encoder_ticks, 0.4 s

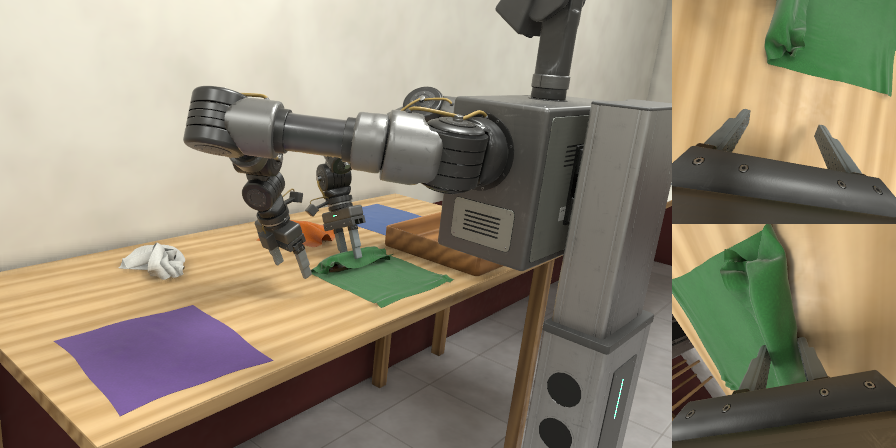R joints 95 -12 -136 54 -61 52 -109, 527 -28 827, -40 1 -92, 92 -3 -40, 38. L joints 97 42 -117 107 -45 10 63, 498 199 856, -1 -42 -91, -100 3 0, 90. Torso joints 703. Base. Camera -481 1079 1346, 67 -69 -28, -70 -71 7
3126,1910,505,2667,1358,2638,805,38,3147,2525,718,3267,1536,2159,2768,90,703,0,0,2048

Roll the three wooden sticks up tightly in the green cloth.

3148,1992,634,2852,1350,2395,899,37,3148,2525,718,3267,1536,2160,2769,90,702,0,0,2048
